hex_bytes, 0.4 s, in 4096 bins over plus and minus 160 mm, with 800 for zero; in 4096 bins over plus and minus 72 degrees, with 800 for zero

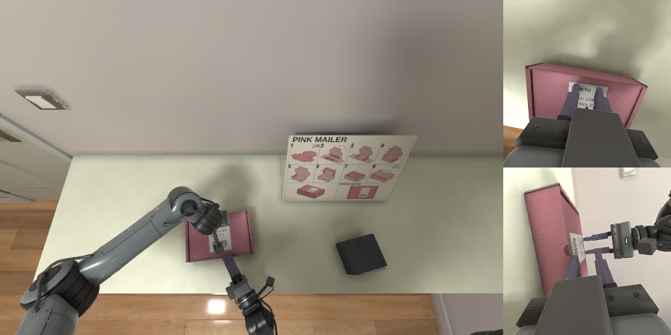R -80 826 18, -50 8 86, -4 -100 7, 30. L -123 835 140, -2 99 14, 99 0 12, 30. Base. Head -12 68. Camera 927, 0 92 38, 100 0 0

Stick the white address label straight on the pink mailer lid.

731881740800800800AE463A805862800800800AE4800800800800800
